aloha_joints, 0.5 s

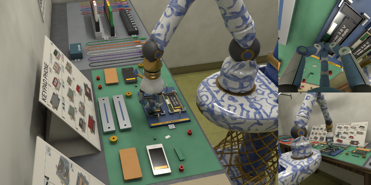R joints 17 23 23 125 -15 35 -163, 425 21 45, -1 0 -100, -100 1 1, 1, tips 0 -10 147, 6 4 147, -8 4 147. Torso joints 504. Base. Camera 662 822 768, -18 -77 -62, -97 23 -1
[0.290, 0.394, 0.395, 2.178, -0.254, 0.620, -2.847, 0.01, 0.000, -0.010, 0.147, 0.006, 0.004, 0.147, -0.008, 0.004, 0.147, 0.504, 0.000, 0.000, 0.000]

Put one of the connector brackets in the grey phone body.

[0.283, 0.416, 0.386, 2.185, -0.272, 0.593, -2.840, 0.00, 0.000, -0.006, 0.145, 0.003, 0.001, 0.145, -0.003, 0.002, 0.145, 0.504, 0.000, 0.000, 0.000]
